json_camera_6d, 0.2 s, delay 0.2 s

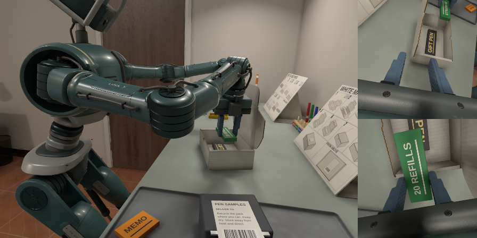R 158 43 715, -3 91 42, 99 -2 10, 39. L 238 -118 1014, 2 77 -64, -100 -2 -5, 40. Base. Camera 1165, 1 -96 -27
{"right": {"position": [0.158, 0.043, 0.715], "rotation": [-0.099, -0.421, 0.902, 0.995, -0.016, 0.102], "gripper": 0.039}, "left": {"position": [0.238, -0.118, 1.014], "rotation": [0.046, -0.640, -0.767, -0.999, -0.016, -0.047], "gripper": 0.040}, "base": [0.000, 0.000, 0.000]}

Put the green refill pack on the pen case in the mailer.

{"right": {"position": [0.166, 0.038, 0.811], "rotation": [-0.032, -0.423, 0.906, 0.999, -0.009, 0.031], "gripper": 0.033}, "left": {"position": [0.238, -0.117, 1.014], "rotation": [0.046, -0.641, -0.766, -0.999, -0.016, -0.046], "gripper": 0.040}, "base": [0.000, 0.000, 0.000]}
